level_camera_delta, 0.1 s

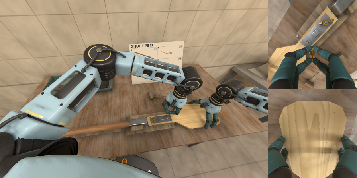R 389 496 237, 0 100 0, 14 0 -99, 112, tips 19 -74 125, 19 77 124, -19 77 123, -19 -75 125. L 193 437 236, -1 100 0, -76 -1 65, 0, tips 18 7 131, 19 -8 131, -19 -8 131, -19 7 131. Base. Head 17 49. Camera 1356, 0 75 66, 100 0 0

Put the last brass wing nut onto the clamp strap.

R500502500500500500500t500532508i501459510m501455510r501527508 L514500496500483499501t500493497i500512495m500512495r500488495 B500500500
